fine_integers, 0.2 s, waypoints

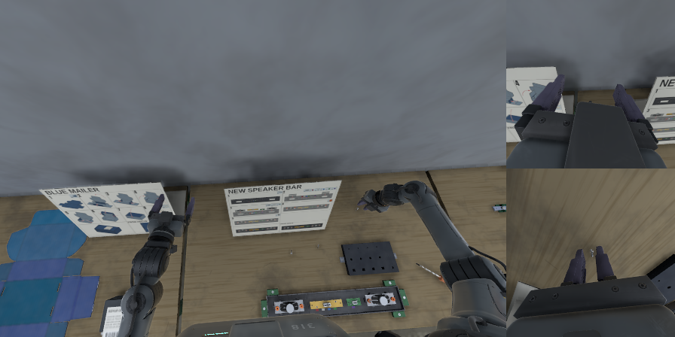R 348 -557 49, 0 0 -100, -72 -70 0, 23. L 371 252 312, 89 -6 -46, -15 -98 -15, 94. Base. Head -4 68. Camera 217 -4 945, 37 -3 -93, -7 -100 0
34764,-55734,4860,28882,-12236,-5,2257,37050,25196,31187,-26229,3109,-16111,9400,0,0,0,-699,11854

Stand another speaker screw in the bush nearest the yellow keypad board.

34743,-55775,3246,28715,-12626,-21,2257,37053,25204,31188,-26229,3111,-16110,9400,11,0,0,-691,11854
